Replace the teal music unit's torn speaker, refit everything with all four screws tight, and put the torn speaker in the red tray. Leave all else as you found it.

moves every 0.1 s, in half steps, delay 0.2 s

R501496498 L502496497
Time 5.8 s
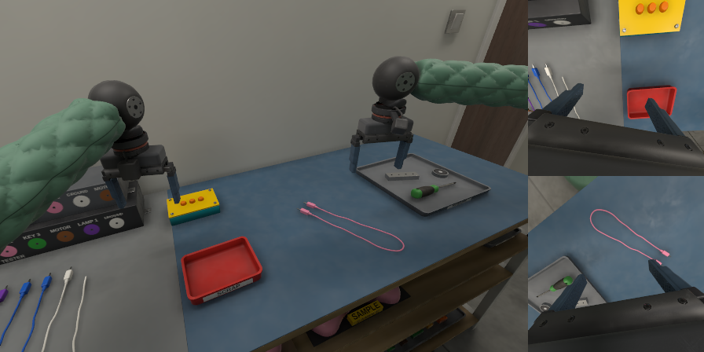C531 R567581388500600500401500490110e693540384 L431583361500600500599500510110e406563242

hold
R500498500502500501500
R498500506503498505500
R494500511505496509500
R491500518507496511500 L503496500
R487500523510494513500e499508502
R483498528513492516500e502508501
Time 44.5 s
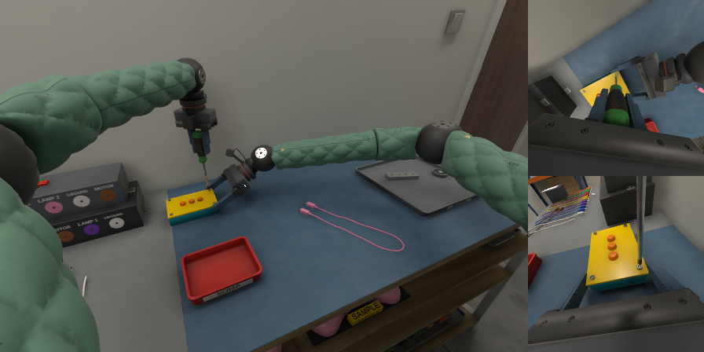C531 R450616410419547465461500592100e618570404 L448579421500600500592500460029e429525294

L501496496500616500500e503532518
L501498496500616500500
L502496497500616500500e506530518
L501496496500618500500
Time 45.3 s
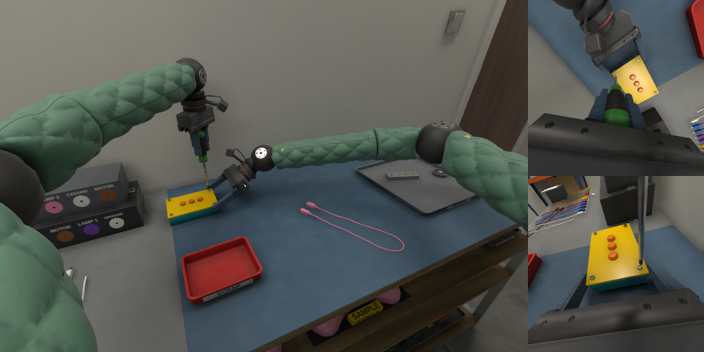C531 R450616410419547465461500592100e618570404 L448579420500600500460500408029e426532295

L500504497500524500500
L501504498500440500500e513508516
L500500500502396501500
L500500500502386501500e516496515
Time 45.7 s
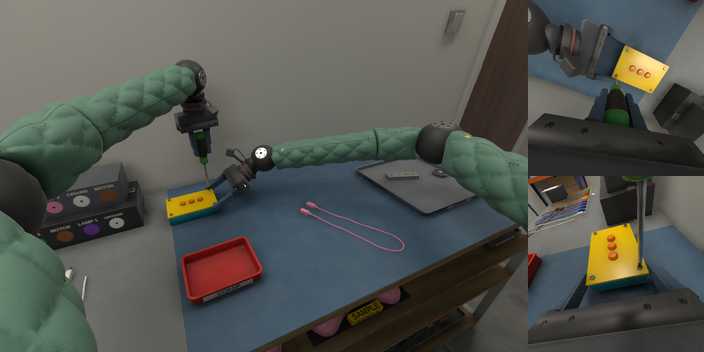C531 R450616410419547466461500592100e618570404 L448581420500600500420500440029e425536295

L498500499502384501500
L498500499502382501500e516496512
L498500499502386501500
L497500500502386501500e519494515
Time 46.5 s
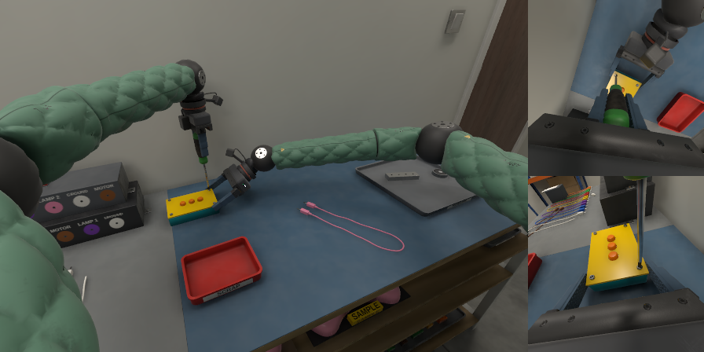C531 R450616410419547466461500592100e618570404 L448581421501600500565499424029e427529295

L497500498499384502500
L495500496500386500500e519494515
L497500495502384501500
L497500495500384503500e520492513
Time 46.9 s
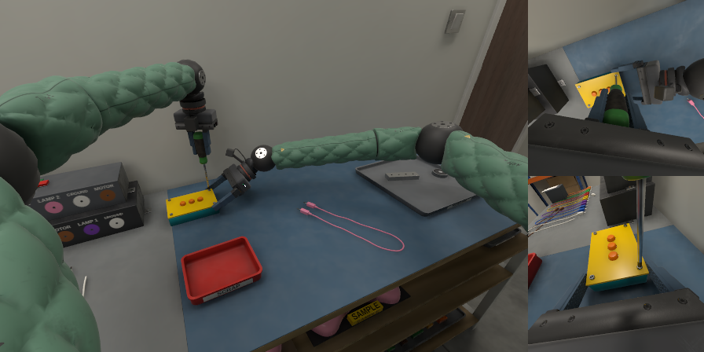C531 R450616410419547466461500592100e618570404 L448580421500600500600500497029e429525294

L498500496499386502500e523492519
L498500496499388502500
L499500494499386502500e523492516
L498500493500386500500
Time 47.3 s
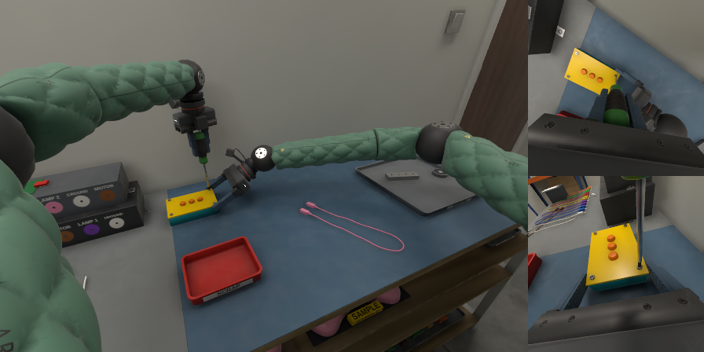C531 R450616410419547466461500592100e618570404 L447580420501600500570500572029e431520294

L499500494499384502500e526490516
L499500494499384502500
L501500496499386502500e528490520
L501500496500392500500
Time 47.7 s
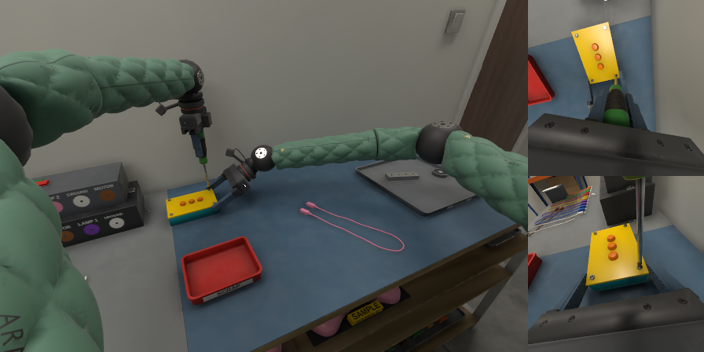C531 R450616410419547466461500592100e618570404 L447580420501600500495500600029e434514293

L501500496499432502500
hold
hold
hold
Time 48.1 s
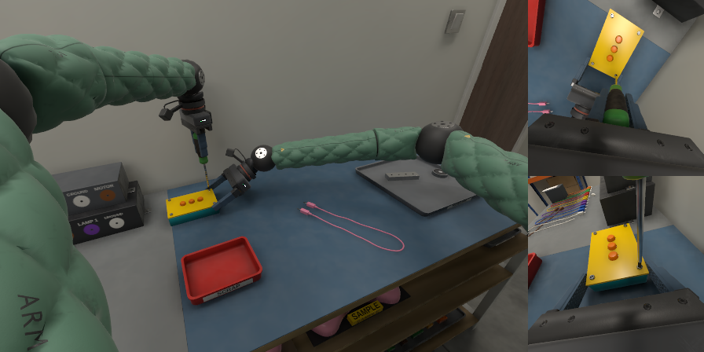C531 R450616410419547466461500592100e618570404 L448580420501600500438500578029e437510293

L499494494500540500500e503524518
L501488496502580501500
L500488497500604500500e492540519
L500492497498612499500e493546522
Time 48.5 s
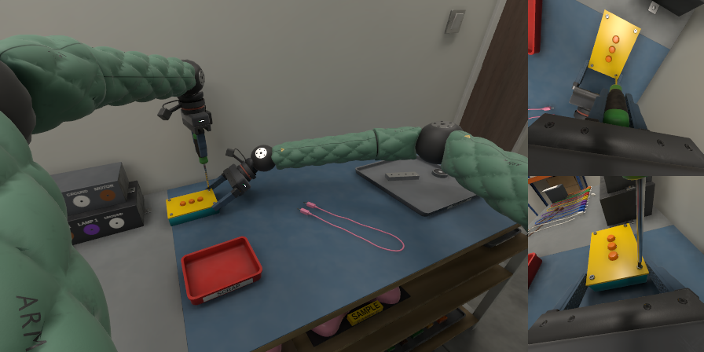C531 R450616410419547466461500592100e618570404 L448580420500600500453500588029e437510293

L497496498500614500500e493546522
L497496498500616500500
L498496499500616500500e494546521
L500496500500618500500
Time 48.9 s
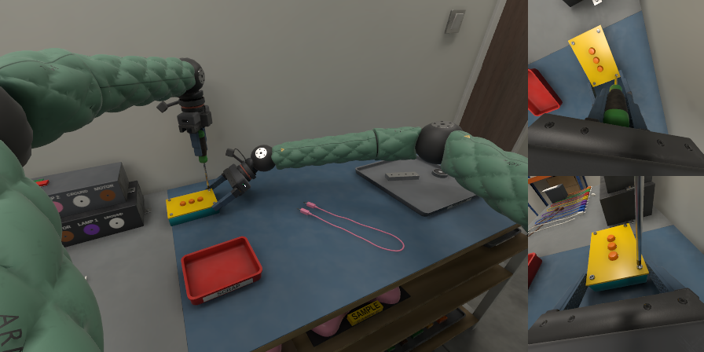C531 R450616410419547466461500592100e618570404 L447579420500600500530500595029e434514293

L501496498500618500500e500540523
L500498497500618500500
L501496498500618500500e501538518
L501498498500614500500
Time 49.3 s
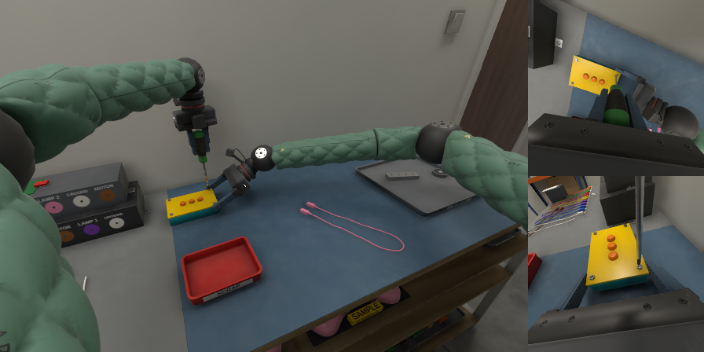C531 R450616410419547466461500592100e618570404 L447579420500600499591500541029e431520294

L501496498500614500500e502536520
L500496497500616500500
L500496497500618500500e503534518
L502498497500618500500
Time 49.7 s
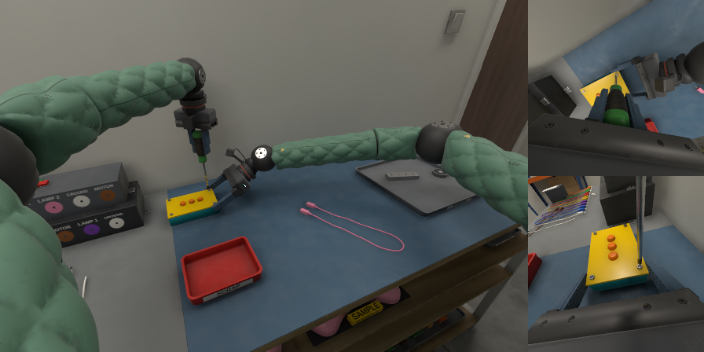C531 R450616410419547466461500592100e618570404 L448579421500600500592500460029e429525294

L502496497500616500500e505534519
L502496497500618500500e505532519
L501496496500616500500e505530517
L502496494500618500500e505530517
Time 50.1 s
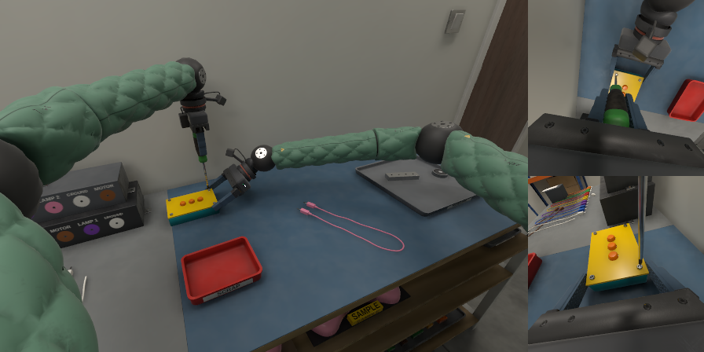C531 R450616410419547466461500592100e618570404 L448579421500600500532500405029e427529295

L501498496500616500500
L501498496500618500500e506530518
L499504494500618500500
L499504494501600498500e503528515
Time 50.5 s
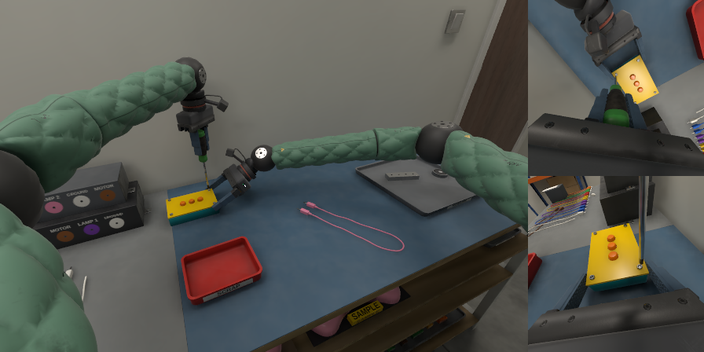C531 R450616410419547466461500592100e618570404 L448579420500600500451500413029e426533295

L500506497501524498500
L501506498500440500500e515506517
L501506498498394499500
L498504499501384498500e513502516
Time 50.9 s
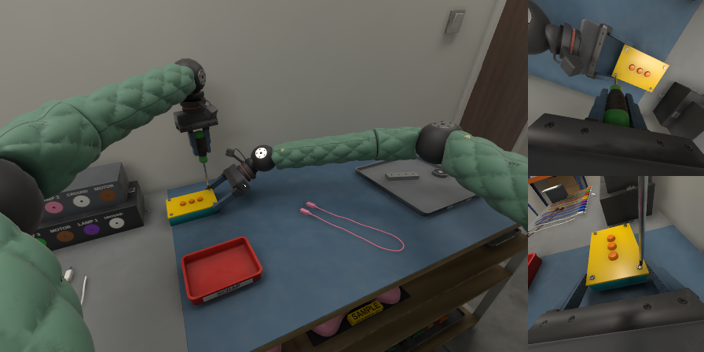C531 R450616410419547466461500592100e618570404 L448580420500600500420500440029e425535295

L497504500501382498500
L498502499502384501500e516496515
L498502499500382503500
L498502499502382501500e516494512
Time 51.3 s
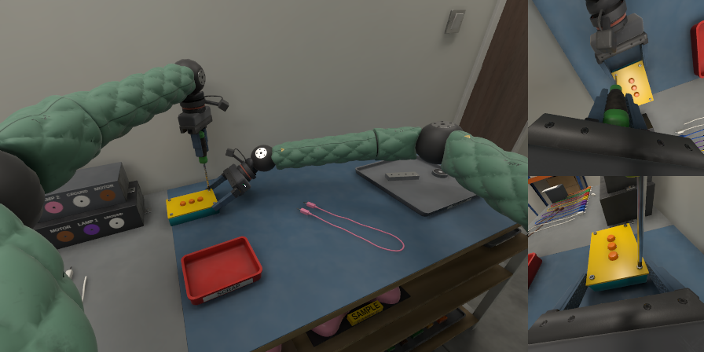C531 R450616410419547466461500592100e618570404 L448580420501600500488500401029e426533295

L497502498502382501500
L497502498500384503500e517496514
L497500498500384503500e519494515
L497500498499384502500
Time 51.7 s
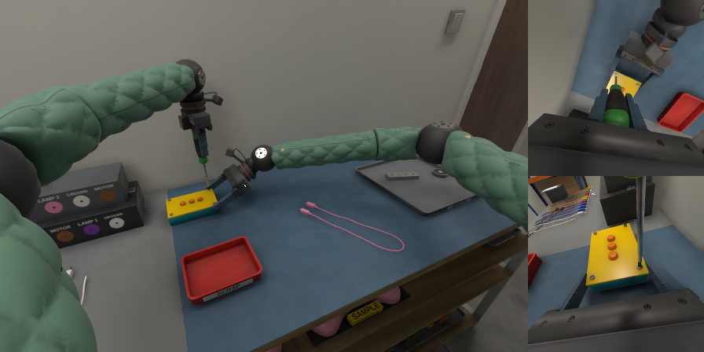C531 R450616410419547466461500592100e618570404 L448580420501600500565500424029e427529294

L497500498500384500500e519494515
L497500495500384503500
L497500495500384503500e519492515
L497500495499386502500
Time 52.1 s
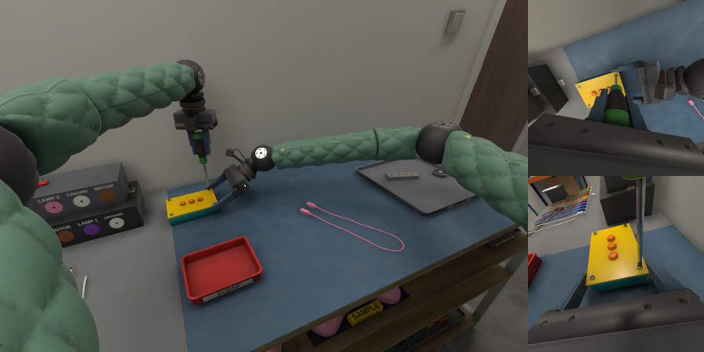C531 R450616410419547466461500592100e618570404 L448580420501600500600499497029e429525294

L498500496500386500500e522492517
L498500496499384502500
L498500496499386502500e525492517
L499500494499384502500
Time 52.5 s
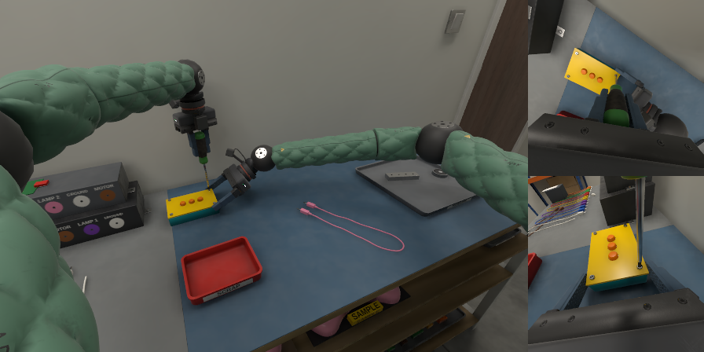C531 R450616410419547466461500592100e618570404 L448580420501600500577500564029e431520293

L499500494500386500500e523490516
L499500494500388500500
L501500496499386502500e528490520
L501500496499394502500
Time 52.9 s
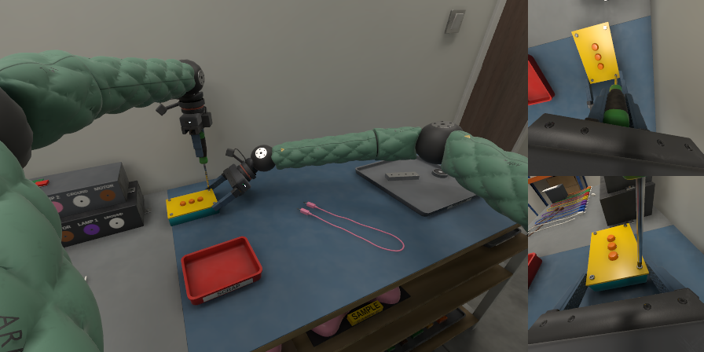C531 R450616410419547466461500592100e618570404 L447580420501600500494500600029e433515293

L501500496499428502500
hold
hold
hold
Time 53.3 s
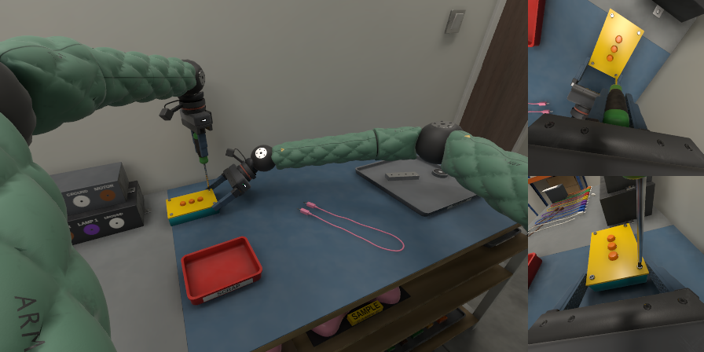C531 R450616410419547466461500592100e618570404 L448580420500600500438500578029e437510293

L498494496500540500500e505524519
L500488497500580500500
L500488497500604500500e494540521
L498492496500612500500e492542519
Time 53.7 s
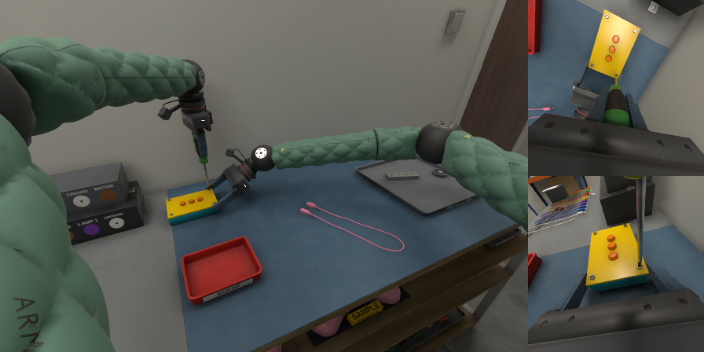C531 R450616410419547466461500592100e618570404 L448580420500600500453500588029e437510293

L498494496500614500500e492544519
L498496496500616500500
L498496499500614500500e494546521
L498496499500616500500
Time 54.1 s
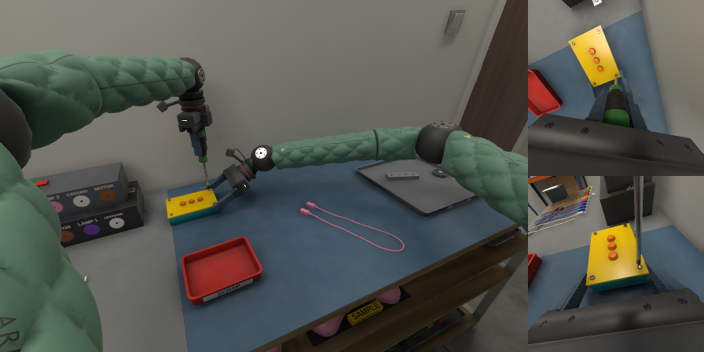C531 R450616410419547466461500592100e618570404 L447579420500600500530500595029e433515293

L501496498500618500500e500540523
L500498497500616500500
L500496497500618500500e501538521
L500498497500614500500
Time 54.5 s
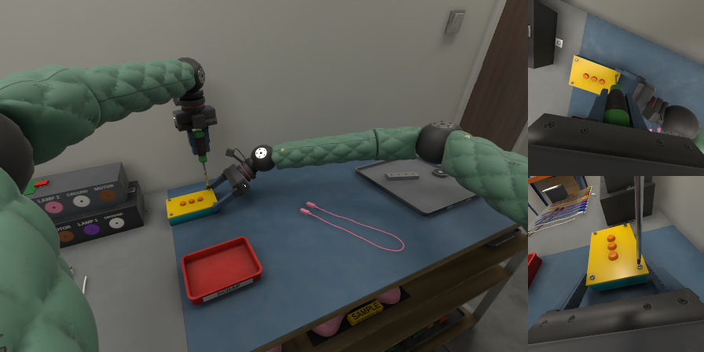C531 R450616410419547466461500592100e618570404 L447579420500600500591500541029e430521293

L501496498500616500500e504534521
L501498498500616500500
L501496498500616500500e505534522
L500496497500618500500
